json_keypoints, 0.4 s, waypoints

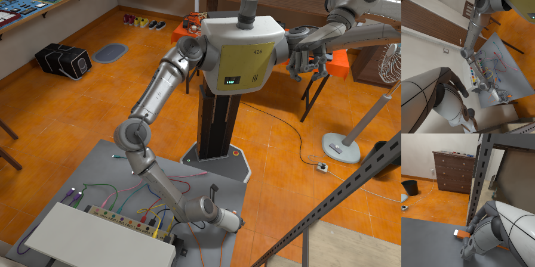R 587 -132 6, -34 27 -90, 67 74 -3, 2, tips 18 38 122, 19 64 123, 7 47 72, -11 45 63. L 432 50 557, 52 -2 -85, 12 99 5, 15, tips 16 -29 122, 17 -73 124, 7 -47 80, -11 -44 72. Base. Camera 879 -369 923, -63 17 -76, 21 98 4
{"right": {"points": [628.2, -163.9, 113.6, 579.8, -139.6, 6.0, 594.3, -123.6, 5.2], "thumb": [17.6, 38.1, 121.8], "index": [18.6, 64.4, 122.7], "middle": [7.3, 47.3, 71.7], "ring": [-10.9, 44.5, 63.1]}, "left": {"points": [370.0, 51.6, 660.0, 434.4, 67.1, 558.4, 430.3, 32.4, 556.6], "thumb": [16.1, -28.6, 122.2], "index": [17.5, -72.9, 123.8], "middle": [7.1, -46.8, 80.1], "ring": [-10.9, -43.8, 71.6]}, "base": [0.0, 0.0, 0.000]}

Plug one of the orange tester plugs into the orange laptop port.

{"right": {"points": [612.6, -146.1, 148.7, 559.7, -135.2, 41.1, 568.6, -117.3, 40.4], "thumb": [17.6, 47.0, 118.8], "index": [19.8, 55.4, 118.8], "middle": [7.3, 48.3, 67.7], "ring": [-10.9, 45.5, 60.1]}, "left": {"points": [369.8, 51.4, 660.1, 434.2, 66.8, 558.5, 430.2, 32.2, 556.7], "thumb": [16.3, -28.0, 122.2], "index": [17.7, -73.3, 123.8], "middle": [7.1, -46.8, 80.2], "ring": [-10.9, -43.8, 70.8]}}
